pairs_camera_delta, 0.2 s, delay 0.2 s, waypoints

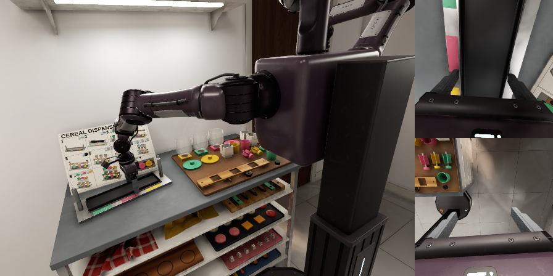R 559 -301 1050, 8 93 36, 85 -25 46, 110. L -346 218 961, 8 93 36, -60 -25 76, 100. Base. Camera 1355, -8 -93 -36

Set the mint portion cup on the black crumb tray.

R: position x=+0 y=+0 z=+0 rotation rx=+0.0 ry=+0.2 rz=-0.1 | L: position x=+18 y=-32 z=-15 rotation rx=+0.4 ry=+0.4 rz=+0.1 grip=-32 | base forward=-1 left=+0 turn_left=+0.0
